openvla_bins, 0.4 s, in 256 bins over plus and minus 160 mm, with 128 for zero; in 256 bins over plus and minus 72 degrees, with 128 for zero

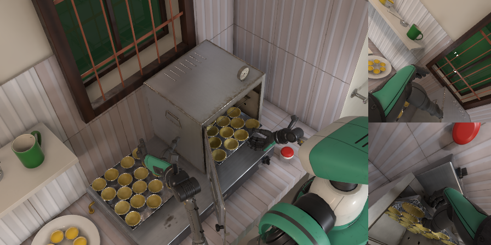R 300 51 1878, -91 -28 30, 8 61 79, 38, tips 15 20 124, 21 75 126, 4 73 125, -12 73 122, -28 75 109. L -78 60 1314, 10 -65 76, 97 -10 -21, 96, tips 15 12 123, 21 -106 124, 4 -106 125, -13 -107 122, -28 -104 102. Camera 2464, -8 -64 -76

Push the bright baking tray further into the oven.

145 141 112 126 131 126 101 128 128 128 128 127 127 128 128 128 128 128 128 128 128 128 128 128 128 128 128 128 255 128 128 128 128 128 128 128 128 128 128 128 128 128 128 128
